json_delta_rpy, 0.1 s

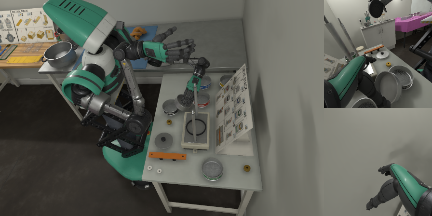R 524 -155 677, 78 63 7, 62 -78 4, 96, tips 15 -12 123, 21 106 124, 4 106 125, -13 107 122, -28 104 102. L 455 70 115, -44 -17 -88, 4 98 -21, 96, tips 15 24 116, 21 -117 119, 4 -119 118, -13 -119 114, -27 -113 96. Base. Camera 665 -812 1113, -25 60 -76, 97 21 -16

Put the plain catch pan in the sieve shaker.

{"left": {"position": {"x": 4.7, "y": 3.1, "z": -1.9}, "rotation": {"roll": -1.4, "pitch": 1.1, "yaw": -3.6}}}
